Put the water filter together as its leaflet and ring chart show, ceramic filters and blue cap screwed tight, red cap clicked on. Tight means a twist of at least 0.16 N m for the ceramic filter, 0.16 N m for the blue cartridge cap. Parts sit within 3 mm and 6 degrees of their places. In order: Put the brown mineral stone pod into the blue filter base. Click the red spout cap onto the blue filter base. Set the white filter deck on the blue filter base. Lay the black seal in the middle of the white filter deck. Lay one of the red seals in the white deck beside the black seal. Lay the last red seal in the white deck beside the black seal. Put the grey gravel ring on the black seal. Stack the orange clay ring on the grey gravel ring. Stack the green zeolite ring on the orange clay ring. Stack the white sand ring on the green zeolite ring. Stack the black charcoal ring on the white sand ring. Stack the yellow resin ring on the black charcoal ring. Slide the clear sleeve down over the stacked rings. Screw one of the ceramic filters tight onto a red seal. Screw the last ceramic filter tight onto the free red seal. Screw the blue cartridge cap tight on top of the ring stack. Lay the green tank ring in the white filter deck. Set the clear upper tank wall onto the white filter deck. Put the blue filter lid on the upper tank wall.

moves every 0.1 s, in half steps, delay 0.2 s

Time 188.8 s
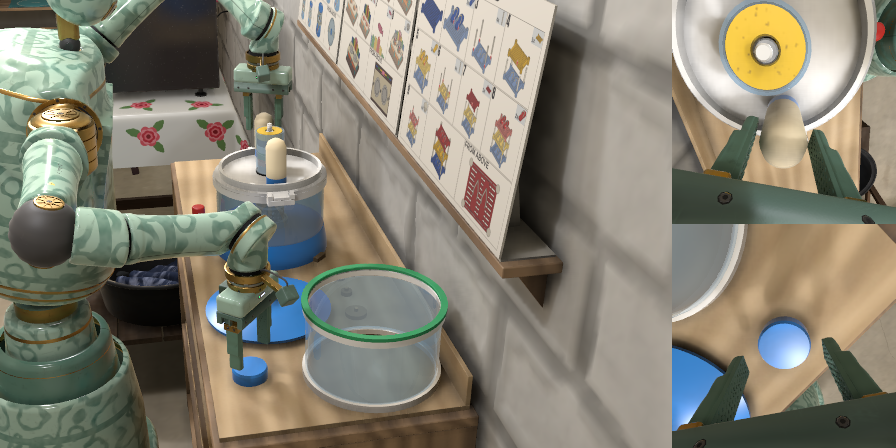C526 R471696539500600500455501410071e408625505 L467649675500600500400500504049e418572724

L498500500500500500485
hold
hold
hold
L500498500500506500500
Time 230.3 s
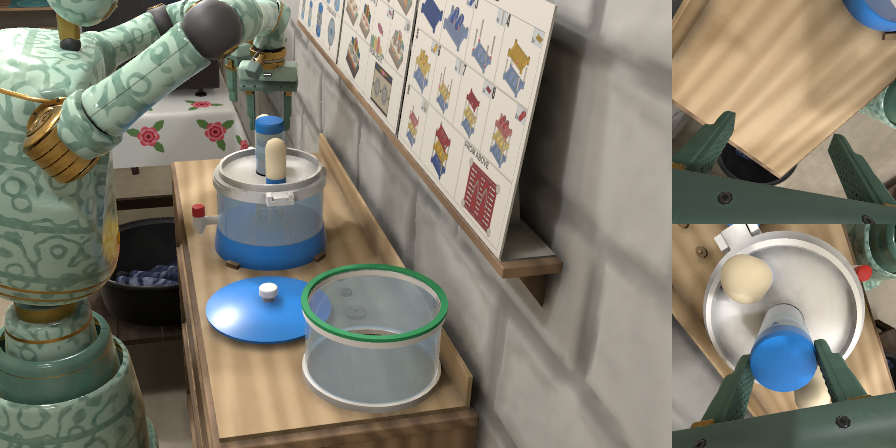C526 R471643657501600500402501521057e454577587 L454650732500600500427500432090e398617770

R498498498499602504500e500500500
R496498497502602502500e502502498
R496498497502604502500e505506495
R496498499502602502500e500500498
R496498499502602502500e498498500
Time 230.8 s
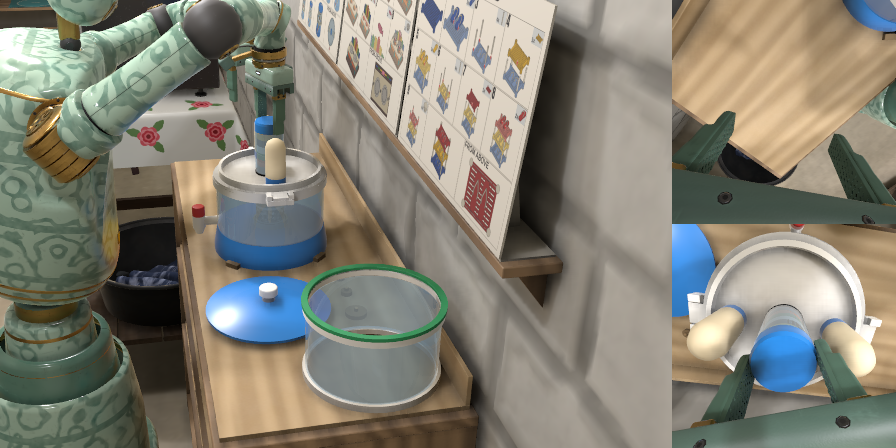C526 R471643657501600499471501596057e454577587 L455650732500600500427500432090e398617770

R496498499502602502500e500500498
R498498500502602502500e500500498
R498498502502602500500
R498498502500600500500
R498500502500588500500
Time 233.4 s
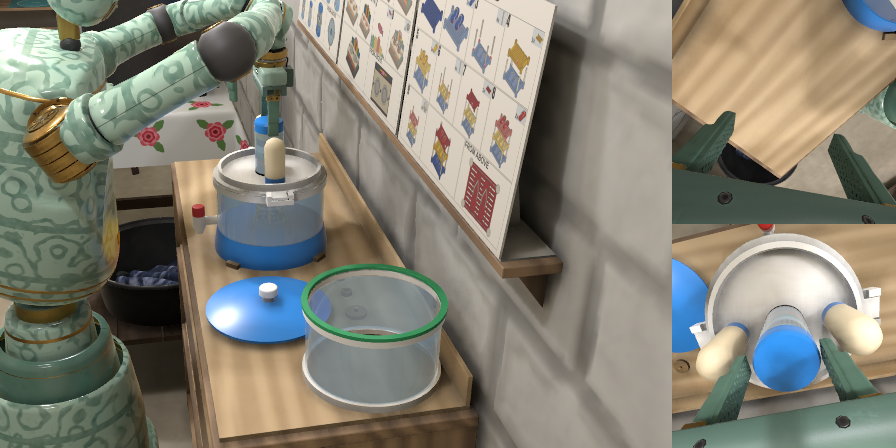C526 R471643656500600500456500590067e462588585 L454650732500600500427500432090e398617770

R500500500500398500500
R500500498500398500500
R498500500500398500500
R498500500502398498500
R498500500502398498500
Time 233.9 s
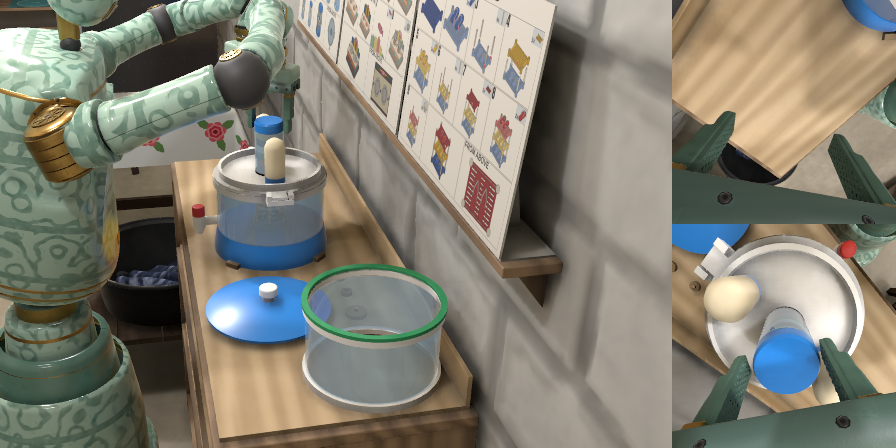C526 R471643657499600500400499506067e466599585 L454650732500600500427500432090e398617770

R498500498500398500500e512546514
R498500500498398500500
R500500500500398498500e504524509
R498498500500398498500e501508504
R498498500500398500500e500500502
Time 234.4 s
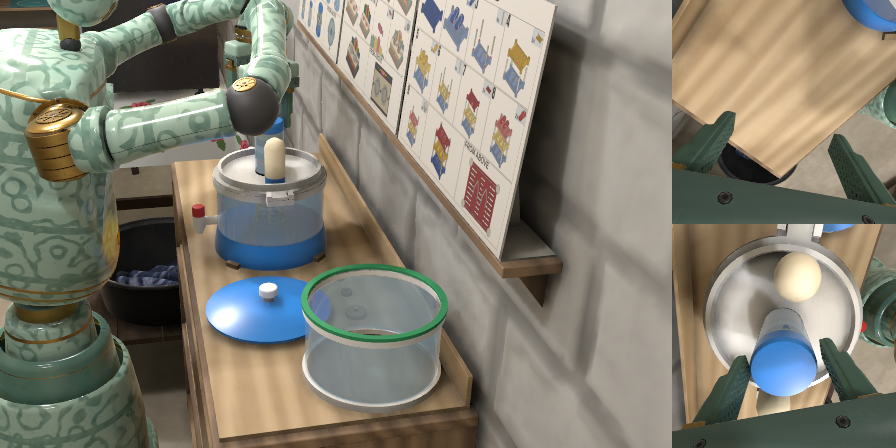C526 R471643657500600500431499428067e469610588 L454650732500600500427500432090e398617770

R500500500500398500500e500498502
R500500500502400500500e500500500
R498498498502398500500e500500498
R498498498502396498500e500498498
R498500500500398498500e500500500
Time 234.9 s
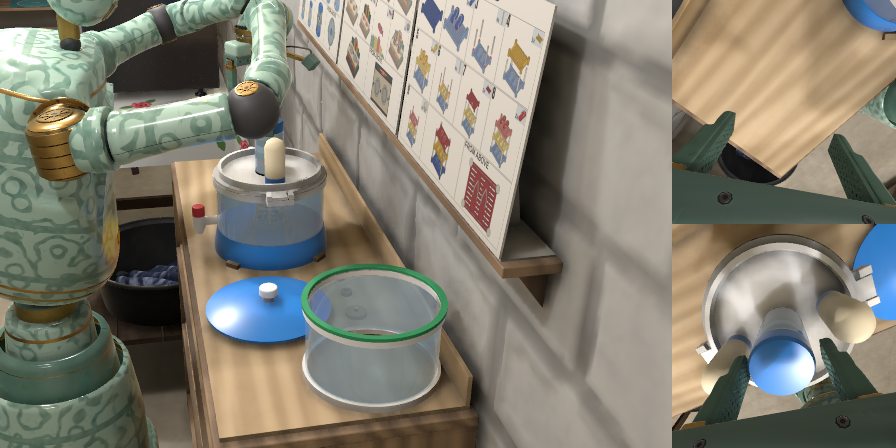C526 R471643657500600500520500402067e469610588 L454650732500600500427500432090e398617770

R498500500500398500500e500502500
R498498500502396500500e500502498
R500498500502398500500e500502500
R500498500500398498500e500502500
R498500500500398498500e500500500
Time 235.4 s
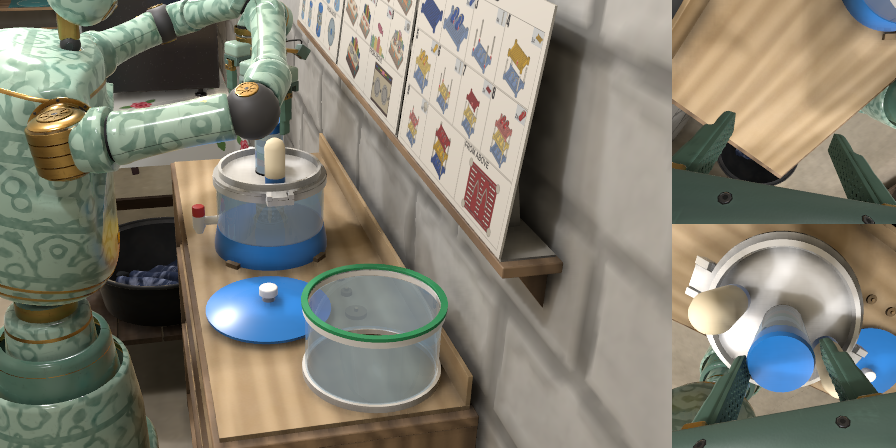C526 R471643657500600500592500461067e469610588 L454650732500600500427500432090e398617770

R498500500500406500500
R500498500500420500500
R500500500502446500500
R498500500500476500500
hold
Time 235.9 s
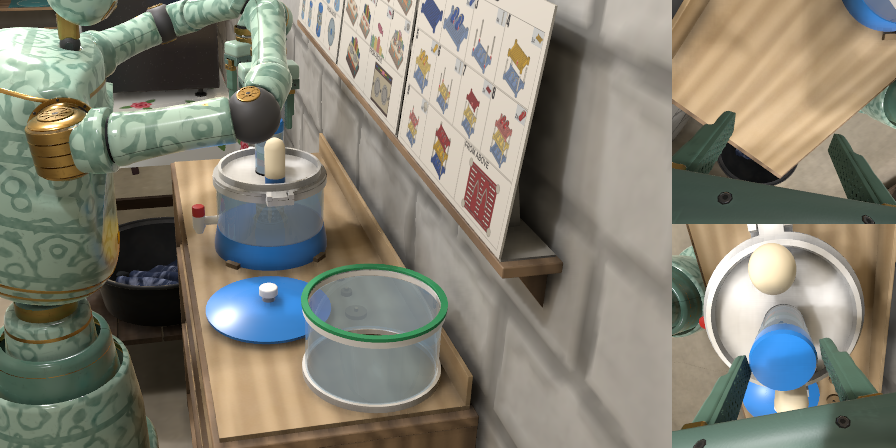C526 R471643657500600500591500542067e469614589 L454650732500600500427500432090e398617770

hold
R500498500500502500488
hold
hold
hold
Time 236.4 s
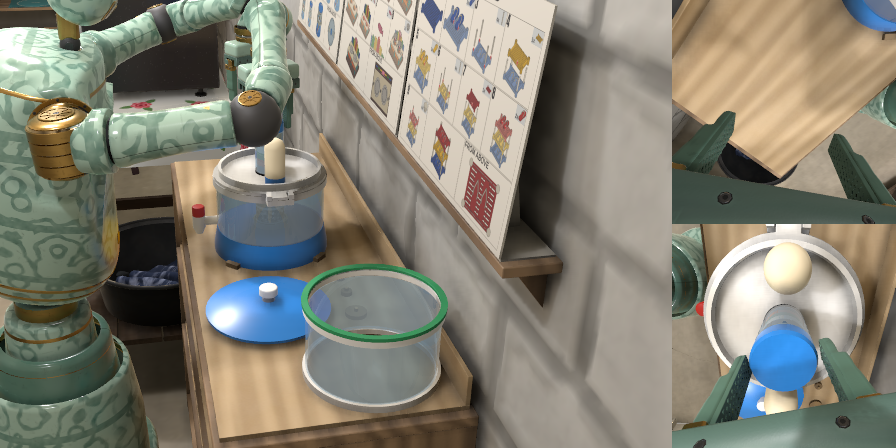C526 R471643657500600500588500547057e469614589 L454650732500600500427500432090e398617770

R498498498500514500500
R498498498500540500500
R498498500500568500500
R498498500500588500500
R500498500500600500500
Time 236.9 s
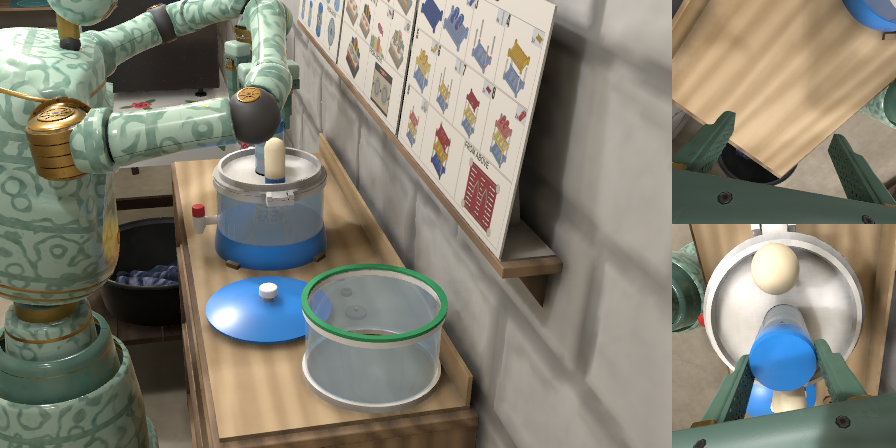C526 R471643657500600500599500512057e469611588 L454650732500600500427500432090e398617770

R500498500500602500500
R500498498500602502500
R500498498498602502500
R500498498498604500500
R500498500500604500500
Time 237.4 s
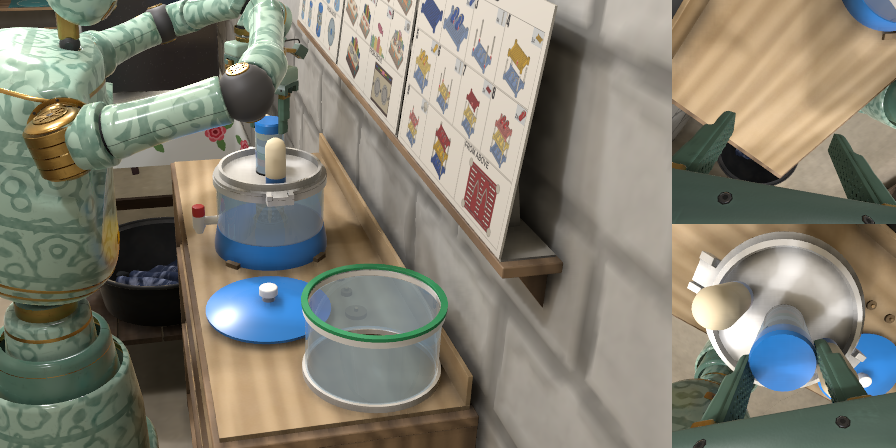C526 R471643657500600500574500433057e466599585 L454650732500600500427500432090e397617770

R502498498500602500500
R502498498498602500500
R502498498498602500500
R502498498498602500500
R502498498498602500500e472452507
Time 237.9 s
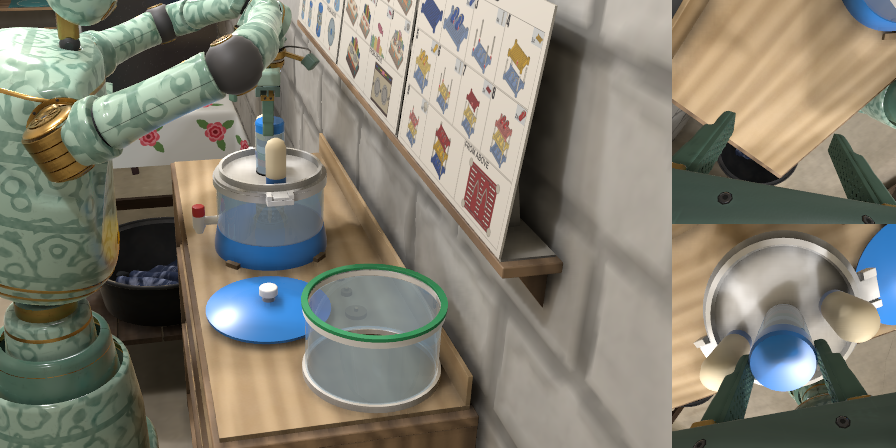C526 R470643657500600500487500401057e462588585 L454650732500600500427500432090e398617770

R503498496498602500500
R501498496498602500500
R501498496498602502500
R501498496498604502500e489486506
R499498496498602500500e500500502
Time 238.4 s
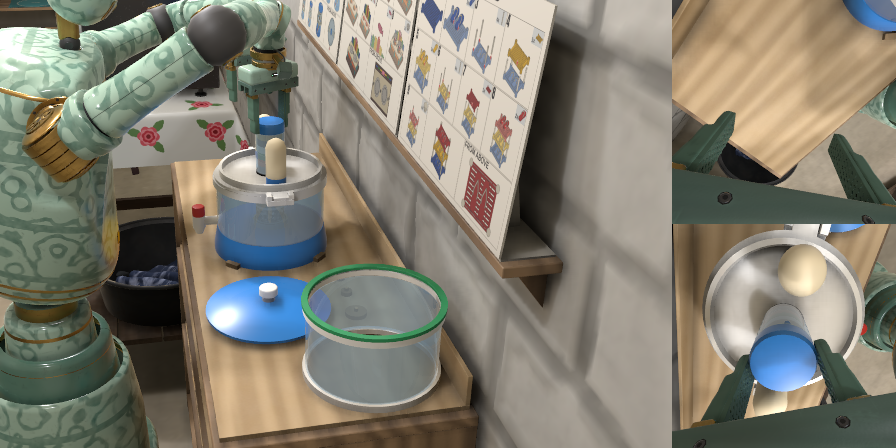C526 R471643657500600501411500454057e455577587 L454650732500600500427500432090e398617770

R499498496498600502500e502504498
R499498496498602502500e500500502
R497498495498602502500e500500500
R497498495500602502500e500500498
R496498497500594502500e498498500
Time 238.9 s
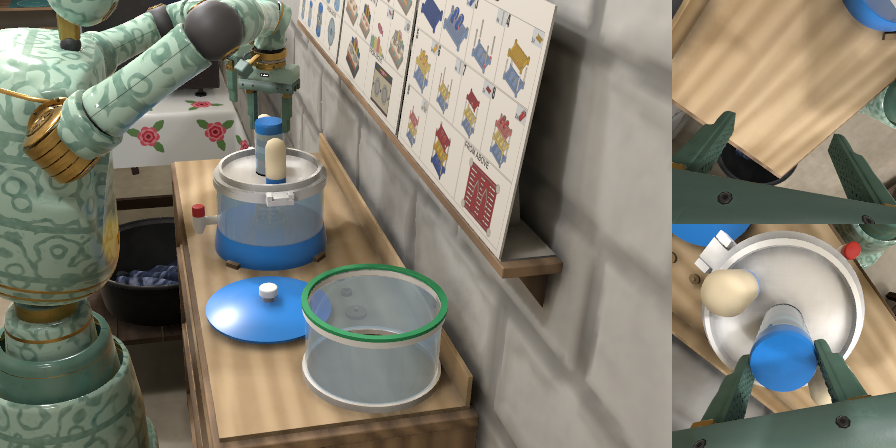C526 R471643657500600500416500555057e455577587 L454650732500600500427500432090e398617770

R496498497500580502500e499498504
R498498500500556502500e502502500
R498498500500526500500
hold
hold
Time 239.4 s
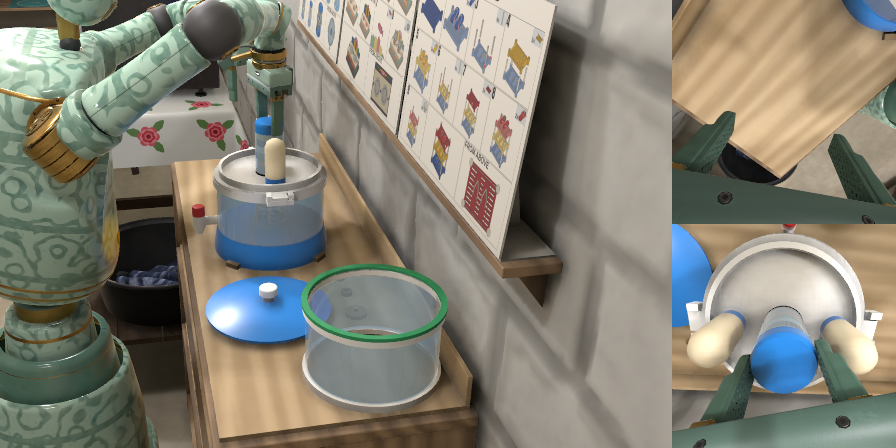C526 R471643657500600500453500588058e455577587 L455650732500600500427500432090e398617770

hold
R498498502
R497498504500500502500
hold
R498498502500500500510
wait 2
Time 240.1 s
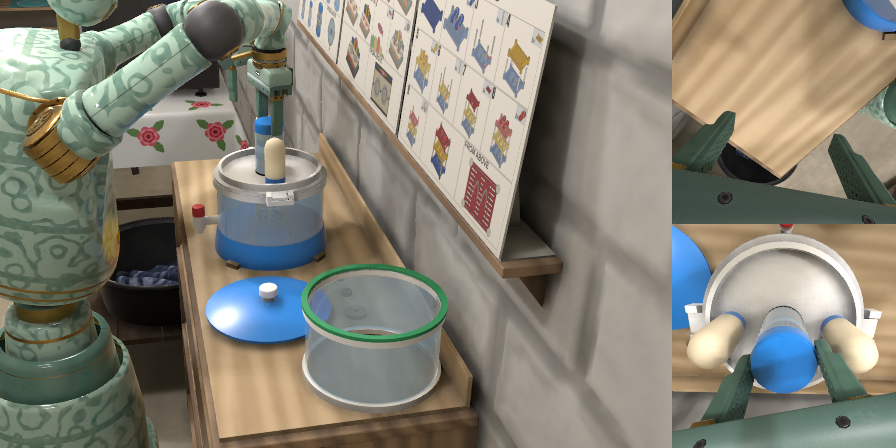C526 R471643657500600500453500588068e455577587 L454650732500600500427500432090e398617770

hold
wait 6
R498486498
R498474498
R499466496
R502466488500500498500e497496481
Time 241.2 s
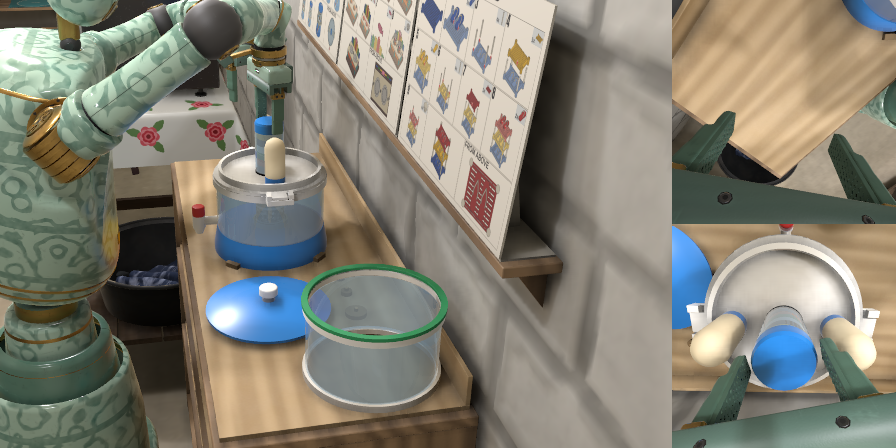C526 R471640657500600500453500588067e454576587 L454650732500600500427500432090e398617770

R510470467503498492500e506506456
R519478442506496491497
R523488419505496493500
R525496405503496494492
R526508401
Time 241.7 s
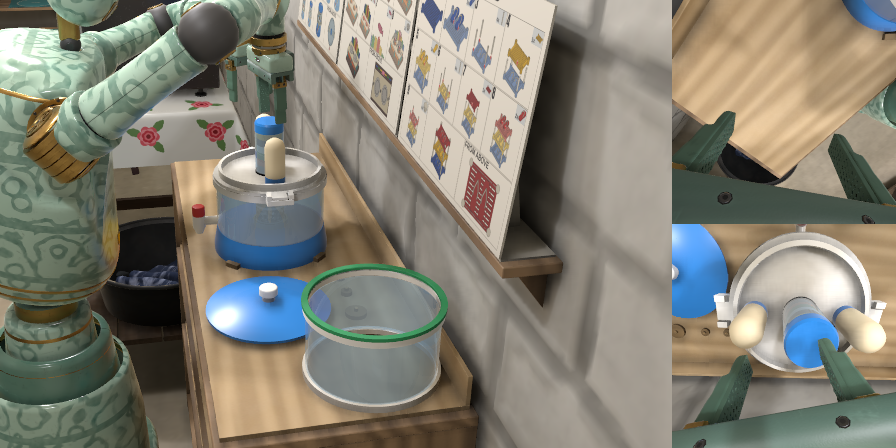C526 R474634645505600504451499587064e454577573 L454650732500600500427500432090e398617770

R527518399498498500491
R527528399498498502500
R528536401497498504492
R529542406498498502500
R531546410498496502491
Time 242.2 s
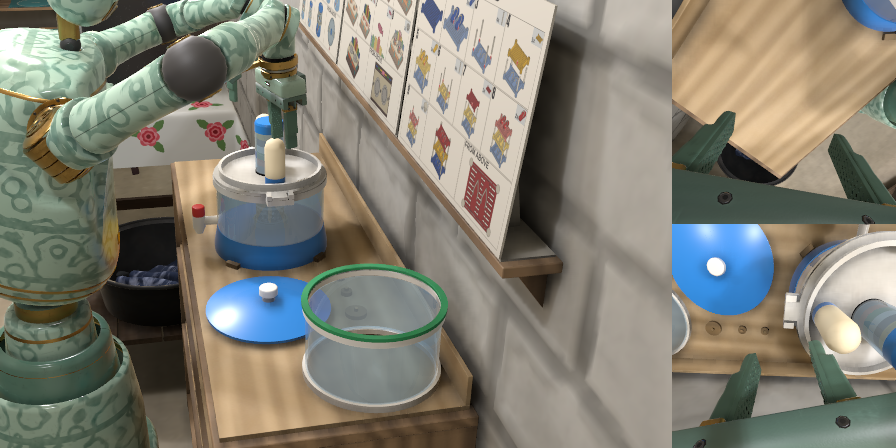C526 R483641616505600504449499586039e452585549 L454650732500600500427500432090e398618770

R533550410
R532550412498498502494
R534550413496498501500
R536550413496498501500
R540548414497500504500
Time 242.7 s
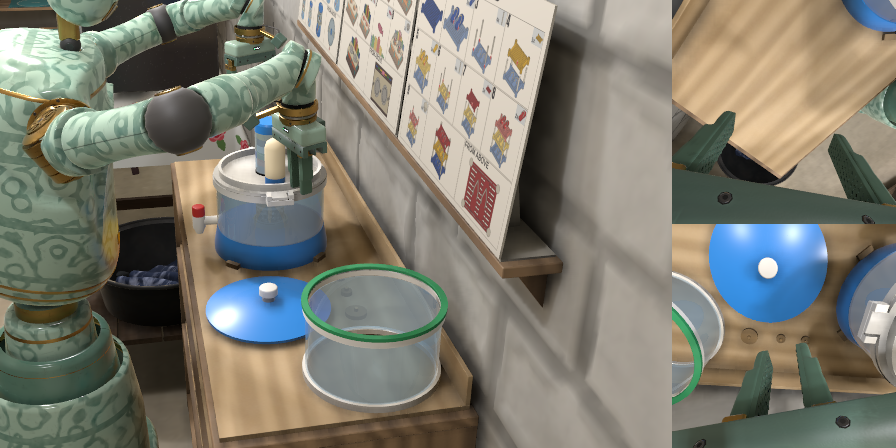C526 R491653594504600503447500585024e448599533 L454650732500600500427500432090e398617770

R542546414497498504500
R541542420
R539536430496498501500
R530524449
R518514469
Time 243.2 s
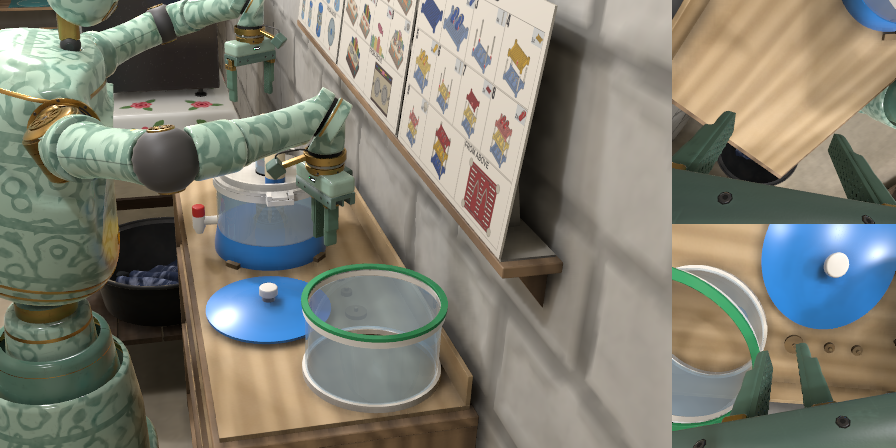C526 R502665572500600501445499584024e445609526 L454650732500600500427500432090e398617770

R508506487
hold
hold
hold
hold
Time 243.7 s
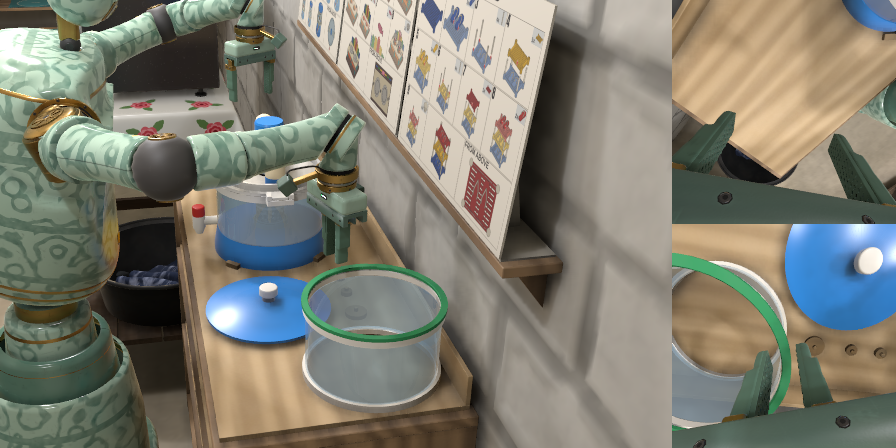C526 R504667568500600500445500584024e445610526 L454650732500600500427500432090e398617770

hold
R500498502
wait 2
R498498500
hold
R498500500
R500510500
R502522498500500502500e504500503
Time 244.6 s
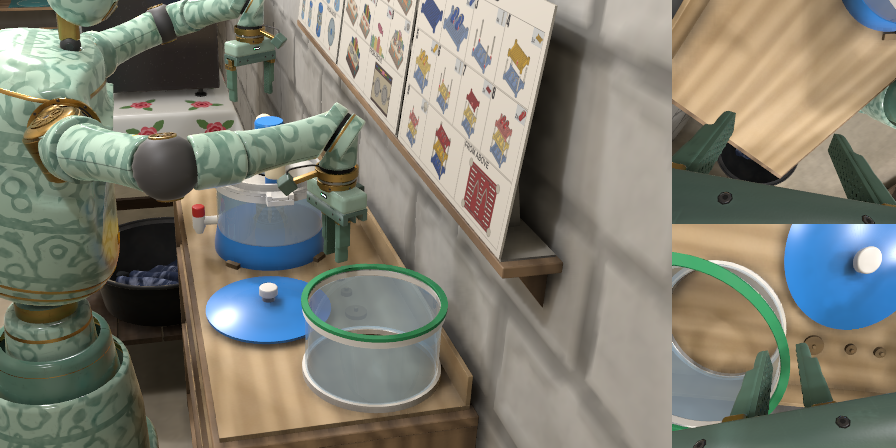C526 R504667568501600500445500584024e445610526 L454650732500600500427500432090e398617770

R502528498
R502528500
R500522500
R500514500
R498506500
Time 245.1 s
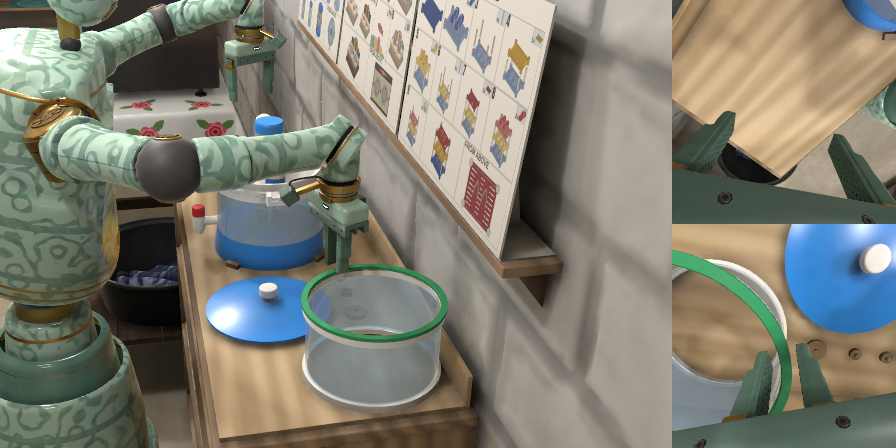C526 R505673568499600500445500584024e446611527 L454650732500600500427500432090e398617770

hold
hold
R500500500500500500476
hold
hold
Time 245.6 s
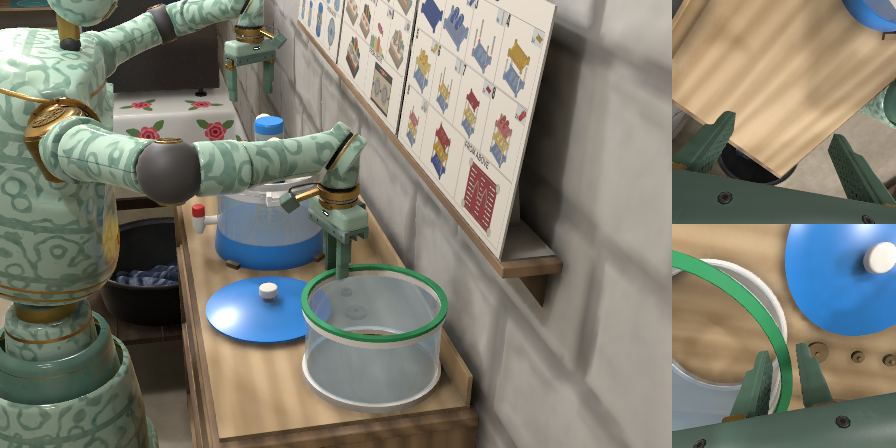C526 R505675568500600500445500584024e446612527 L454650732500600500427500432090e398617770

hold
hold
hold
R498488500
R495474503
R489460516500496498500
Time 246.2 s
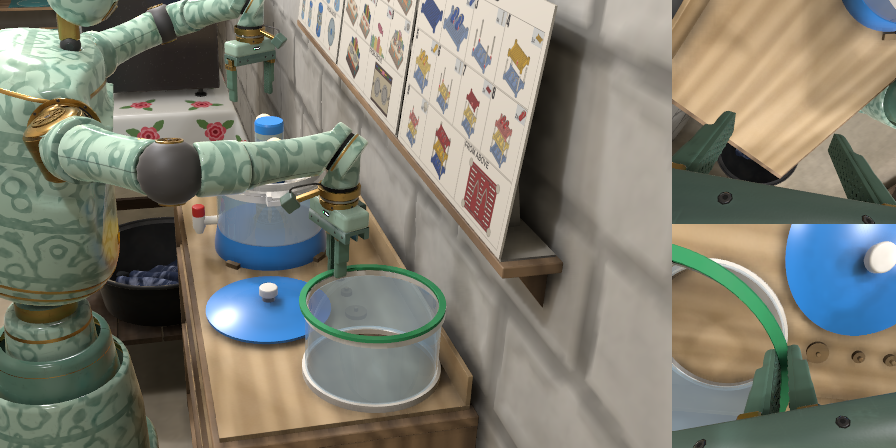C526 R505674568499600500445500584009e446612527 L454650732500600500427500432090e398617770

R480450533502492498500
R466444553502488498500
R455442571503486496500
R451444580503486496500
R450448582502486498500
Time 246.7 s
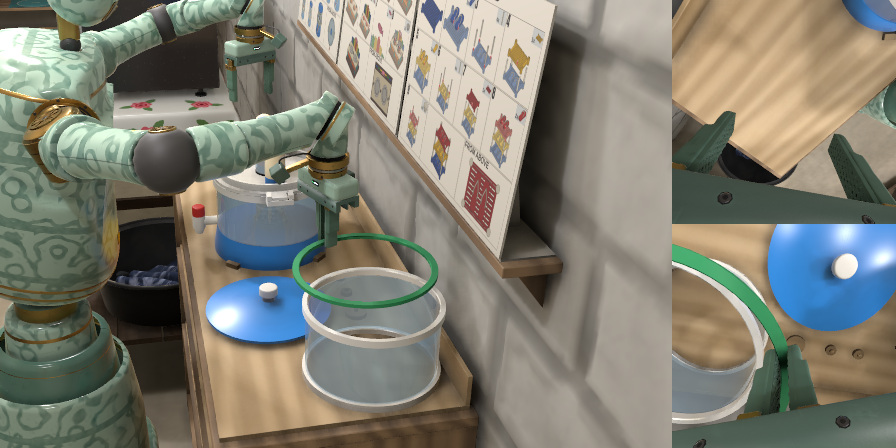C526 R498661579502600502439500579009e445606527 L454650732500600500427500432090e398617770

R450452584502486498500
R448452584502486498500
R448454586504486499500e512456537
R447456588504486499500e512452545
R447458588503486496500
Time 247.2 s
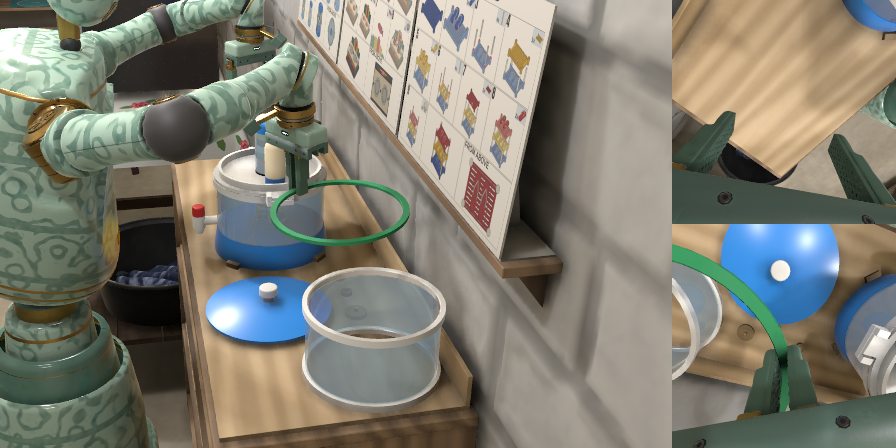C526 R485648602504600504429500571009e449596536 L454650732500600500427500432090e398617770

R447460588503486496500
R447464588504486499500
R445468592504486501500
R447472592502488500500
R446474594500488500500
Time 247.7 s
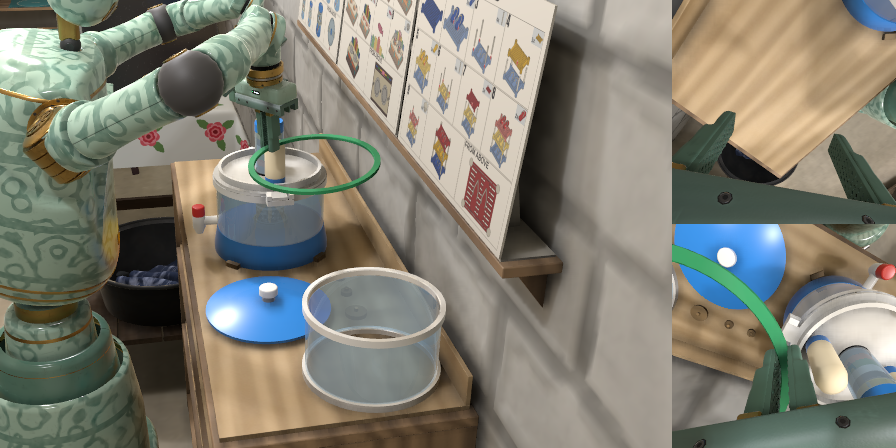C526 R471638626506600507421500561009e452584551 L454650732500600500427500432090e398617770

R445482592500488500500
R444488594500488502500
R446494594497488504500
R447498592495488503500
R448502586493490505500
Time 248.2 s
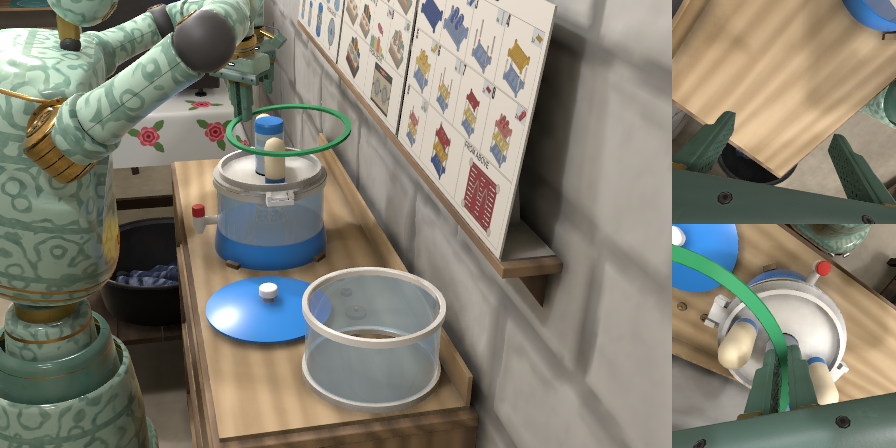C526 R457634651504600505414500552009e454576576 L454650732500600500427500432090e398617770

R453504577493490505500
R467506557495492503500
R479504535498496502500
R491500515
hold
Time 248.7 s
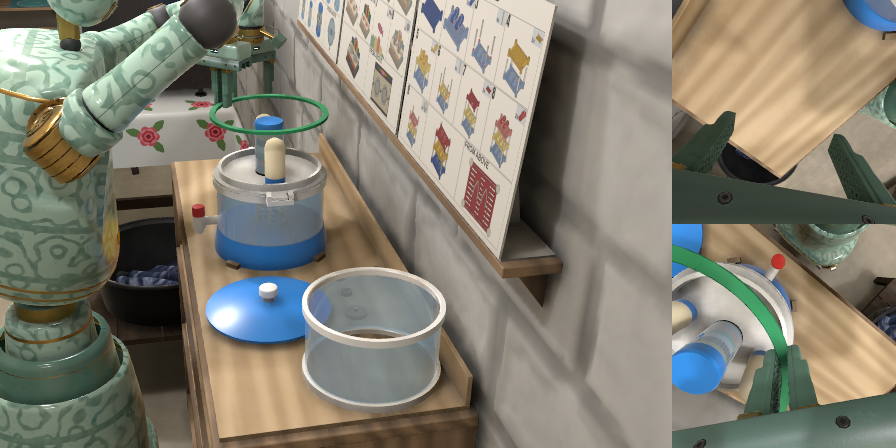C526 R446635669500600500411500545009e451575596 L454650732500600500427500432090e398617770

hold
R498500500
hold
R501508504
R503522507
R503540507502500502500
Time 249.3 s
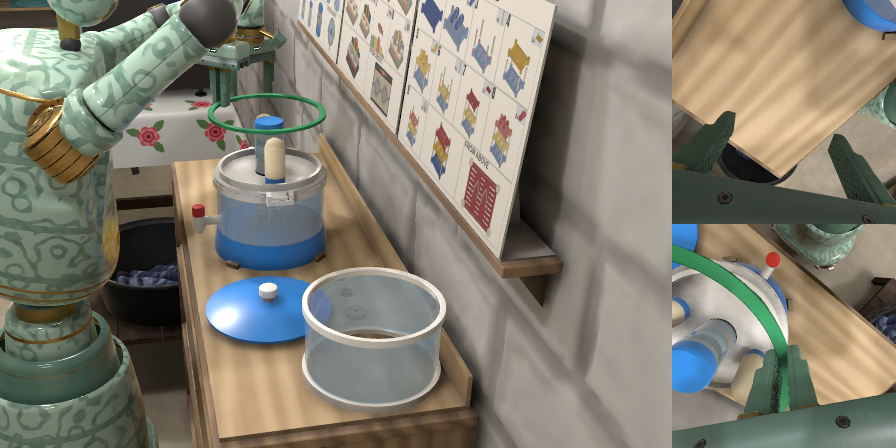C526 R446636670500600500411500545009e451575597 L454650732500600500427500432090e398617770

R501554504503500505500
R502560500503500505500
R500560498503500505500
R498554500
R498544500502500502500
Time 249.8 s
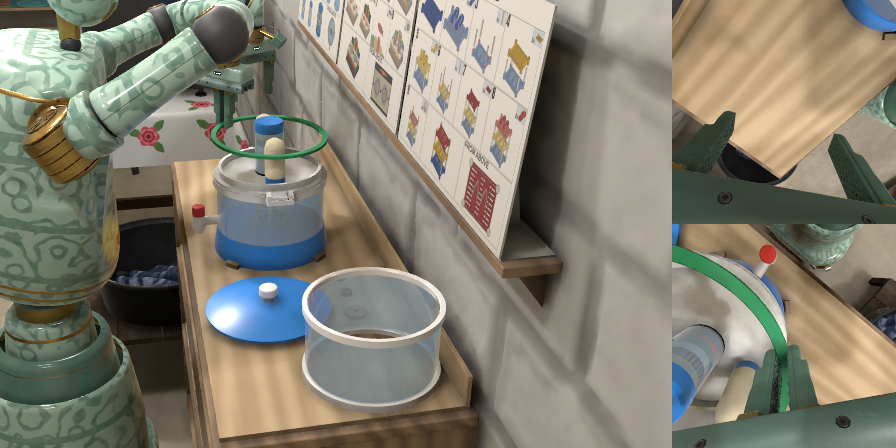C526 R447650671496600502411495545009e457584598 L454650732500600500427500432090e398618770

R498532500
R500522498
R500516498
R498514500
R498512500
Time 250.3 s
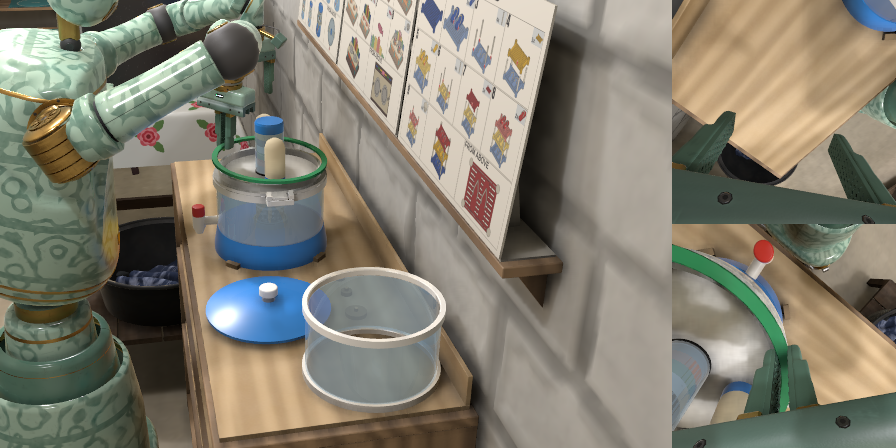C526 R447659670495600503411494545009e460589599 L454650732500600500427500432090e398617770

R498508500
R500506500
R500506500500500500515
R500502498500500500513
hold
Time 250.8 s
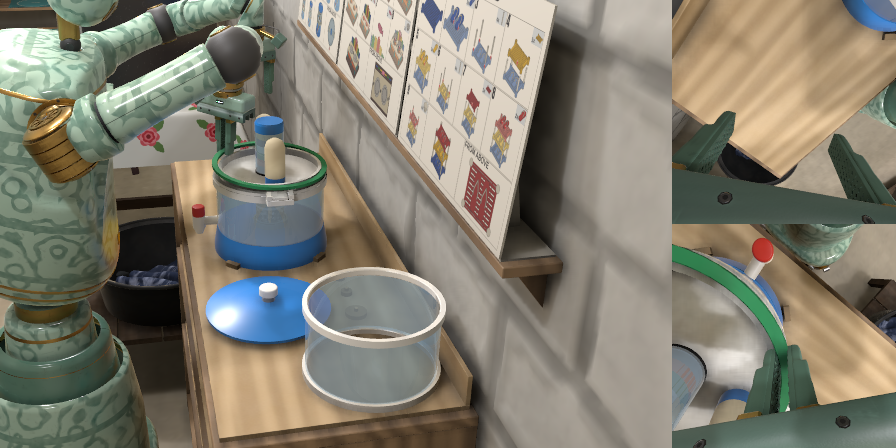C526 R446662671494600503411494545024e461590599 L454650732500600500427500432090e398617770

hold
hold
hold
R498488500
R498476498
R501470482500498500500
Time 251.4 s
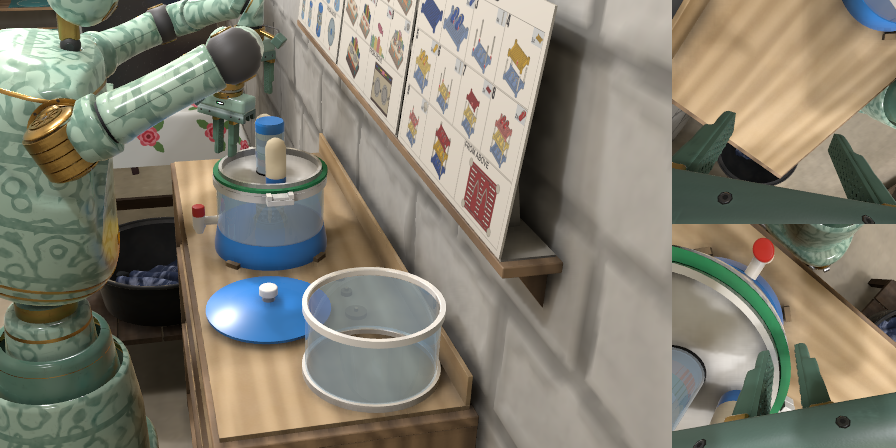C526 R447661670495600503411494545022e460590599 L454650732500600500427500432090e398618770

R503472460498494500500
R511476431496490501500
R517484408496488501500
R525494395494488501500
R530504392489488502500
